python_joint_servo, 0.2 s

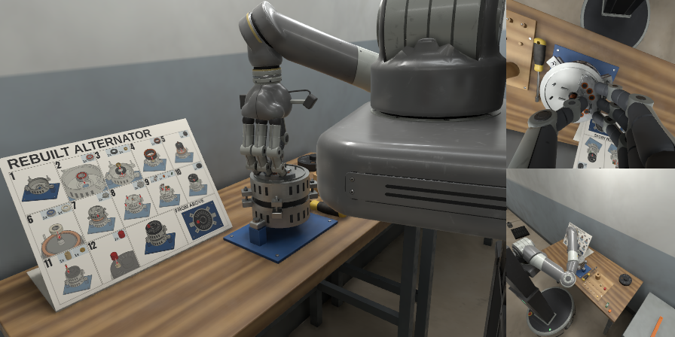R joints 95 113 102 135 143 -150 -174, 384 -184 175, 0 0 -100, -2 100 0, 15, tips 0 -17 176, 30 15 178, 0 21 177, -30 15 179. Torso joints 862. Base. Camera 21 530 433, 47 -82 -31, -88 -48 -7
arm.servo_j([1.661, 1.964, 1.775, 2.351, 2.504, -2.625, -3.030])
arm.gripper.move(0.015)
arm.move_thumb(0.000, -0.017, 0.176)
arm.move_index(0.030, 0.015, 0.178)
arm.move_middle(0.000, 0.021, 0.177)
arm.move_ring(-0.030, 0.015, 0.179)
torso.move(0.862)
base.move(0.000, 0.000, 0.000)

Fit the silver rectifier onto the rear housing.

arm.servo_j([1.662, 1.967, 1.773, 2.351, 2.502, -2.628, -3.030])
arm.gripper.move(0.000)
arm.move_thumb(0.000, -0.008, 0.172)
arm.move_index(0.030, 0.009, 0.176)
arm.move_middle(0.000, 0.019, 0.177)
arm.move_ring(-0.030, 0.007, 0.176)
